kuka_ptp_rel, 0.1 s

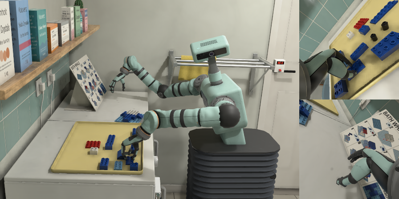R joints 66 48 17 72 99 -129 16, 640 -413 927, -1 0 -100, 86 51 -1, 64, tips 13 1 104, 18 78 105, 3 78 105. L joints 59 108 -48 113 95 -53 52, 533 418 873, 0 0 -100, -100 -2 0, 8, tips 13 -25 105, 13 -54 105, 5 -36 63. Torso joints 125. Base. Camera 497 1695 1527, -3 -95 -30, -100 2 4

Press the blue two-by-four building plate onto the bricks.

R: GRIP(64.3)
L: PTP_REL {A1 0.14, A2 -0.14, A3 0.09, A4 -0.25, A5 0.24, A6 -0.27, A7 -0.16}
L: GRIP(7.3)
